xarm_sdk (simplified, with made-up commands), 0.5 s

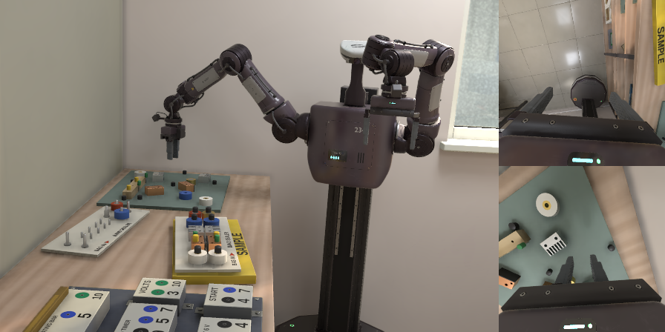R 0 -702 102, 0 0 -100, -99 15 0, 32. L 493 137 318, 0 0 -100, 0 -100 0, 110. Base. Camera 1984 175 560, -94 -26 -22, -28 96 5
right.set_servo_cartesian([0.1, -701.8, 102.3, -180.0, 0.2, -98.6])
right.set_gripper_position(244)
left.set_servo_cartesian([493.1, 136.8, 318.2, -179.9, 0.1, 0.0])
left.set_gripper_position(850)
base.move(0.0, 0.0, 0.0)

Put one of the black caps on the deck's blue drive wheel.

right.set_servo_cartesian([-79.2, -683.3, 78.9, -180.0, 0.3, -94.9])
left.set_servo_cartesian([493.0, 136.7, 318.5, -179.9, 0.0, 0.0])
base.move(0.0, -0.1, 0.0)
